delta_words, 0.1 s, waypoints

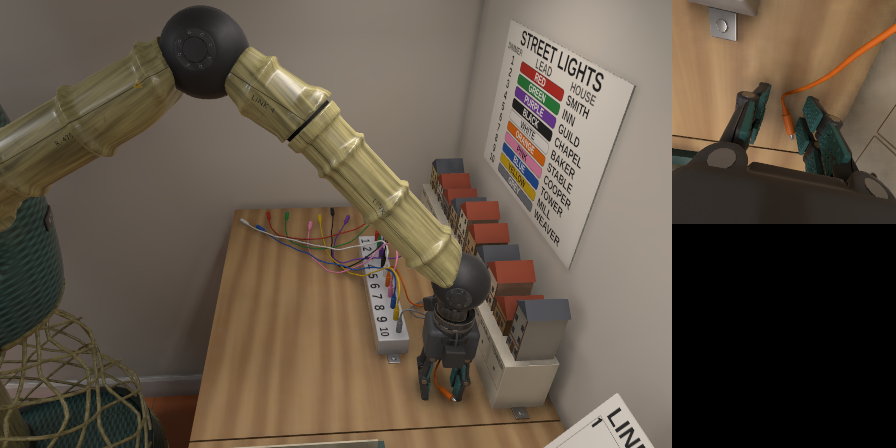R 193 699 549, 0 100 -1, 100 0 -4, 43. Base. Camera 718, 1 55 83, 100 -1 0

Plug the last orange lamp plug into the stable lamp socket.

R left 1 down 1 away 1 tipaway 0 B500500500
